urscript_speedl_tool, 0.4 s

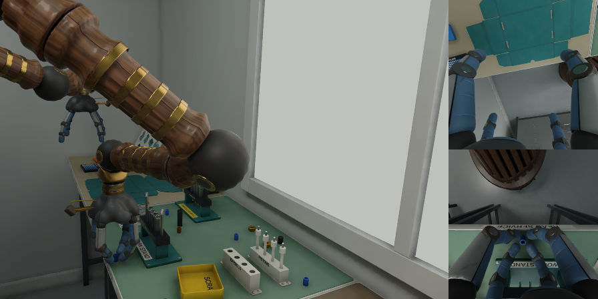R -285 496 902, 0 100 0, 29 0 96, 27, tips 0 -23 179, 23 0 179, 0 23 179, -23 0 179. L -610 280 1529, 0 100 0, 88 0 -48, 195, tips 0 110 179, 110 0 179, 0 -110 179, -110 0 179. Camera 520, 1 20 98, 100 -4 0

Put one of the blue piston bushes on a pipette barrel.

speedl(in_tool([-0.001, -0.001, 0.001, 0.00, 0.00, 0.00]), a=5) # right
rq_move(232) # right
set_thumb([0.000, 0.012, 0.001]) # right
set_index([-0.016, 0.000, 0.002]) # right
set_middle([0.000, -0.011, 0.001]) # right
set_ring([0.012, 0.000, 0.000]) # right
speedl(in_tool([0.000, 0.000, 0.000, 0.00, 0.00, 0.00]), a=5) # left
rq_move(0) # left
set_thumb([0.000, 0.000, 0.000]) # left
set_index([0.000, 0.000, 0.000]) # left
set_middle([0.000, 0.000, 0.000]) # left
set_ring([0.000, 0.000, 0.000]) # left
